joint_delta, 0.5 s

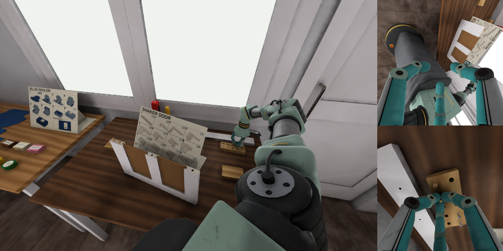R joints 59 83 -101 52 -82 65 51, 271 -746 37, 0 0 -100, 30 96 0, 3, tips 0 -8 146, 9 5 146, -9 5 146. L joints 112 68 -78 107 -84 112 -14, 386 261 472, 0 -57 -82, 88 -38 27, 46, tips 0 31 146, 27 -15 146, -27 -16 146. Torso joints 417. Base. Head -48 38. Camera 82 -66 685, 52 -59 -62, -74 -67 0

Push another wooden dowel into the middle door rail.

R500500500500500500500497t500505497i493496496m507496496 L500500500500500500500499t500501500i500500500m500500500 B500500500 E501500
